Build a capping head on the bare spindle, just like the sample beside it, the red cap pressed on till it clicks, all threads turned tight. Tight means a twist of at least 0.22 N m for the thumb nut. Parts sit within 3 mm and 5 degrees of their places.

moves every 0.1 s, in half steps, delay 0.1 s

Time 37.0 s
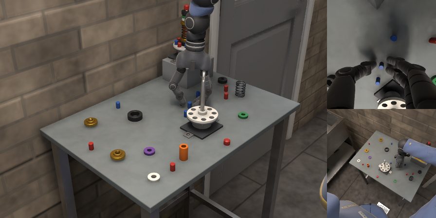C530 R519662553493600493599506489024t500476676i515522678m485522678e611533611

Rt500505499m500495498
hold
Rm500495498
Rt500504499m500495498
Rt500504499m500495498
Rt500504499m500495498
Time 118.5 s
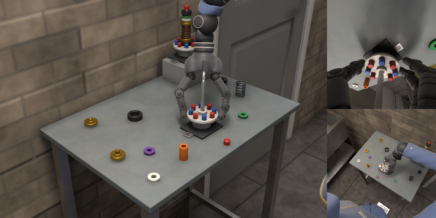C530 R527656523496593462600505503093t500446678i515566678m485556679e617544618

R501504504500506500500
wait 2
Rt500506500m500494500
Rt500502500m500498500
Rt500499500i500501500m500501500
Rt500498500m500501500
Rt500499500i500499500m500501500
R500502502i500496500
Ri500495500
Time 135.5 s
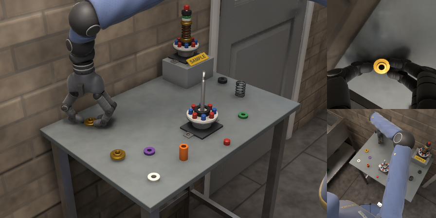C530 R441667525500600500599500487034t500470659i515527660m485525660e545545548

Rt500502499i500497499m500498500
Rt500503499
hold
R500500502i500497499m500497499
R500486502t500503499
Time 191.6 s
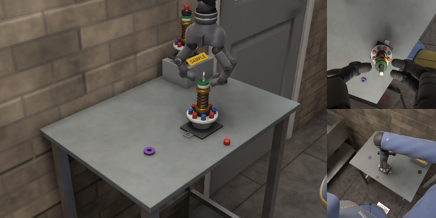C530 R527629520500600500593500464046t500465659i515533660m485533661e603510594

R505484517
R513496536
R521512561e534500518
R529526580e544508529
R532538590500492500500e547518536
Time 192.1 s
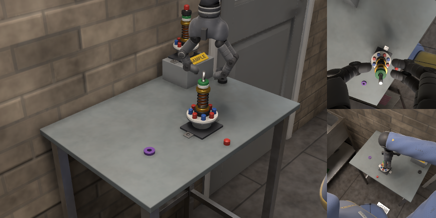C530 R530628530500600500593500465046t500465659i515533660m485533661e610509597

R533546594500476500500e549522538
R533548594500456500500e548520532
R533548594502438500500e550516530
R533546594502426500500e549514526
R531544594500424500500e547514522
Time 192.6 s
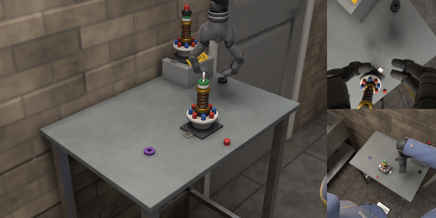C530 R540639554500600500600500502046t500465659i515533660m485533661e626516609

R529542592500426498500e547512522
R525540593500428500500e544510519
R523540595502426500500e544508517
R523536597502428500500e539508513
R521536596500434500500e539516515
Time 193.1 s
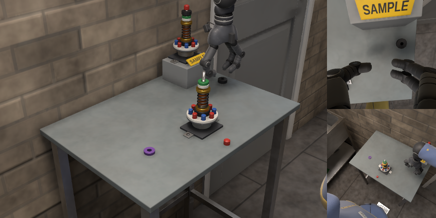C530 R547650580500600500576500565046t500465659i515533660m485533661e639521616

R516536589500452500500e537540526
R513536575500470500500e529544523
R509534549e515526514
R502526524
R500516510502500500500
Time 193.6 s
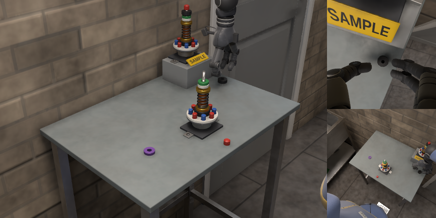C530 R551658598500600499551501586046t500465659i515533660m485533661e648531622

R501508506
R501504504
hold
hold
R500520502t500503500i500495500m500494500
R502536502
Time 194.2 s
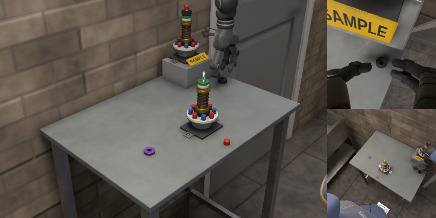C530 R551659599500600500551500586046t500465659i515533660m485533661e648532622

R501542504i500495500e500534512
R501536504t500506500i500495500m500494500e505544515
R501522504i500495500m500494500e504528509
Ri500495500
R498504500t500503500i500495500m500494500
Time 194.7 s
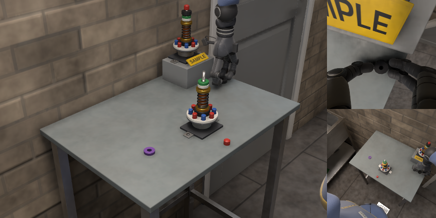C530 R551667599500600500551500586032t500471659i515526660m485525661e648540625

Rt500498499i500495500m500499499
Ri500495500
Rt500501499i500500499m500498499
Rt500505499i500500499m500496499
Rm500496499
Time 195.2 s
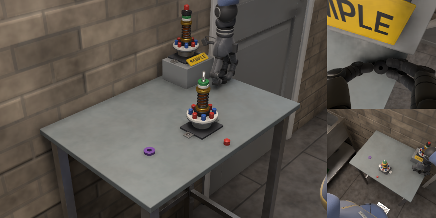C530 R551667599500600500551500586029t500470659i515520660m485523660e648540625

Rm500497499
Ri500498499m500496498
Rt500504498
hold
Rt500505498i500496499m500494498
hold
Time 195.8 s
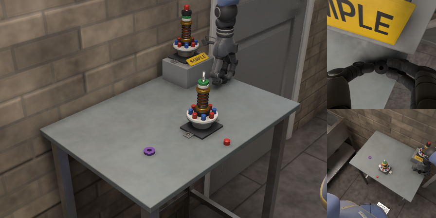C530 R551667599500600500551500586027t500473658i515522660m485522660e648540625

R500500502
R500484502
R497464496500498500500
R492446477500492500500
R484438456500482500500
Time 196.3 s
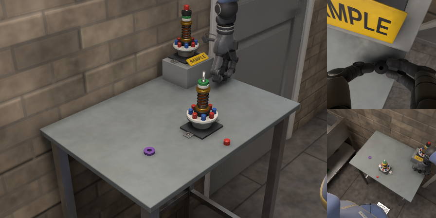C530 R551663598500600500551500586026t500473658i515521660m485522660e649538625

R478440435500464500500
R474444421500450498500t500506498m500493497e458440469
R475448415498444498500i500496498e453440466
R472448413498440498500e455442463
R474448413498438500500e455444461
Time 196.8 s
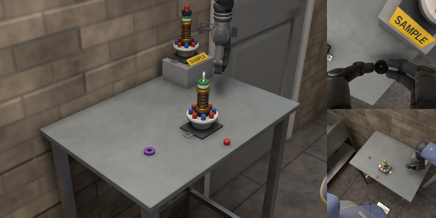C530 R545646580500600501518499598026t500473658i515521660m485522660e641526618

R475446415498440500500
R477446415498440498500
R476448413498440498500
R475448415498440498500e454444447
R475448415498444498500e455442443
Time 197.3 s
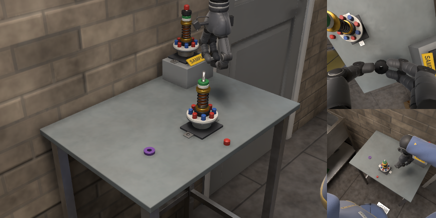C530 R539631555500600501461499592026t500473658i515521660m485522660e629512608

R474448413498454500500e453446443
R475450415498468500500e454452445
R478460423498482500500
R482470434
R488486455
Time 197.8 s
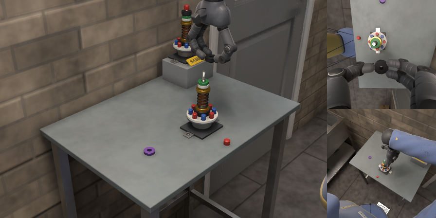C530 R532616531500600501430499571026t500473658i515521660m485522660e618500595

R492498475
R494504491
R498504498m500492496
hold
hold
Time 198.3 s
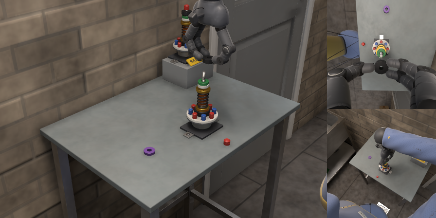C530 R530614524500600500430499571026t500473658i515521660m485522660e614498591

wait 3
R493506497i500495498m500493497
R483514487
R479518483
R484520489
R491522495
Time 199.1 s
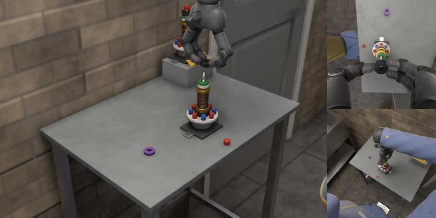C530 R527616521500600500430500571026t500473658i515521660m485522660e610499590

R498522500
R500522502
R500524502
R498526502
R498522502
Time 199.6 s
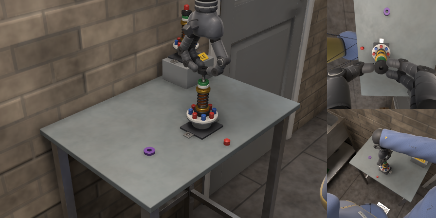C530 R527622520500600500430500571026t500473658i515521660m485522660e606502590

R498516502
hold
hold
hold
R498504502500514498500t500507497
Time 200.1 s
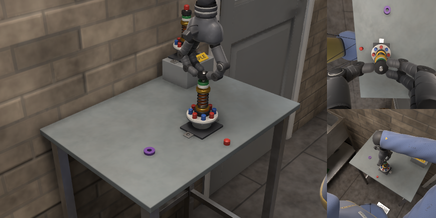C530 R526625520500600500430500571026t500473658i515521660m485522660e605504591

R498504502500542500500t500508497i500495498
R498504502500560500500
R498502502500566500500m500492497
R498504502500568500500
R498504502500568500500
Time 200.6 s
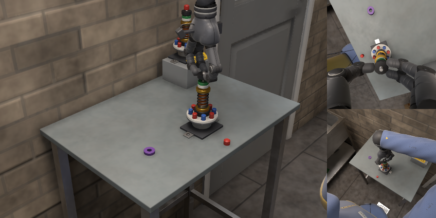C530 R526625520500600500468500595025t500473658i515521660m485522661e604507592

R498504502500566500500
R498504500500568500500
R498504500500568500500
R498502500500568500500
R498504500500566500500
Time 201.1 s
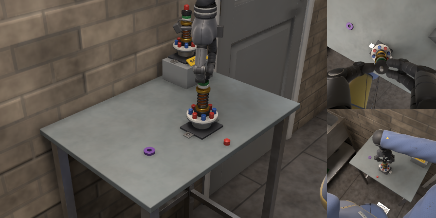C530 R527625520501600500529499596026t500474659i515521660m485522661e603511595

R498504500500566502500
R498504500500568502500
R498502500500568500500
R496502501498568500500
R496504501498568500500
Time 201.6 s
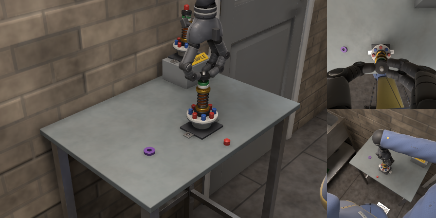C530 R527625520501600501580499561026t500474658i515522660m485523661e601515597

R498504500500566502500
R498504500500566502500
R496502501500568500500
R496502501500568500500
R496504501500568502500
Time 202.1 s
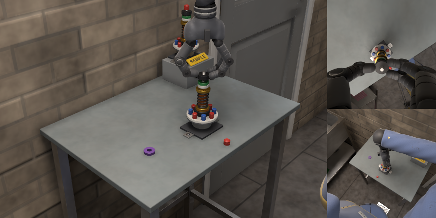C530 R527625520501600500600499503026t500474658i515522660m485523661e601520599

R496504501500566502500
R496504501500568500500
R496502499500568500500
R496502499500568502500
R496504501500566502500
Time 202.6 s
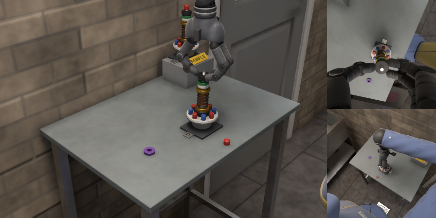C530 R527625520501600499583499444026t500474658i515522660m485523661e600524601

R496504501500566500500
R494502501502568500500
R494502501502568500500
R494504499500568502500
R494504501500568502500
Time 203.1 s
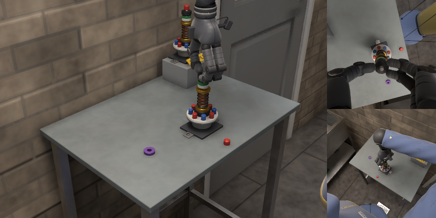C530 R527625520501600499534499406025t500474659i515522660m485522661e599528602

R496502501502566500500
R496502501502568500500
R494504501500568500500
R496504503500568500500
R496502503500568500500
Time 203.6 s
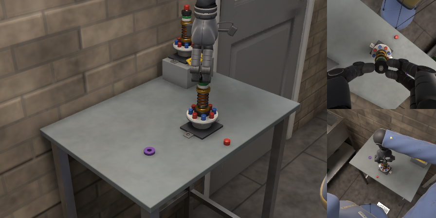C530 R527625520500600499473499404025t500473659i515521660m485520660e598532603

R496502503500566500500
R496504503500566500500
R496504503500568500500
R496504503500568500500
R496502503502568500500
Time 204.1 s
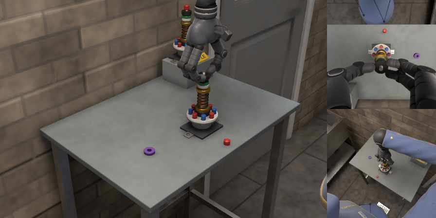C530 R527626520500600499422499437025t500473659i515521660m485520660e598533604

R496502503502568500500
R496504501500568500500
R496504503500568500500
R498504502500568500500
R498504500500568500500
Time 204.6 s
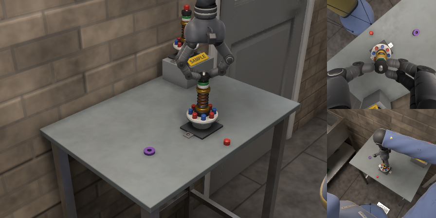C530 R527626520500600500400500495025t500472659i515520660m485520660e598533604

R498504500500556500500
R498504500500530500500
R498504500500510500500
hold
hold
